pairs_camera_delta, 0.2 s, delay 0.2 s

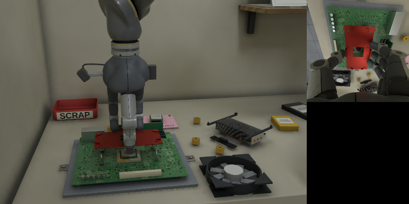R -58 65 732, 0 94 35, -14 -34 93, 75, tips 0 -49 176, 30 41 178, 0 50 178, -30 41 178. Base. Camera 398, 0 -94 -34

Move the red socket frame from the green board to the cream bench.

position x=+38 y=-29 z=+47 rotation rx=+0.0 ry=+0.0 rz=-0.1 grip=-15 thumb thumb_x=+0 thumb_y=+9 thumb_z=-1 index index_x=+0 index_y=-6 index_z=-1 middle middle_x=+0 middle_y=-7 middle_z=-1 ring ring_x=+0 ring_y=-5 ring_z=-1 | base forward=+0 left=+0 turn_left=+0.0
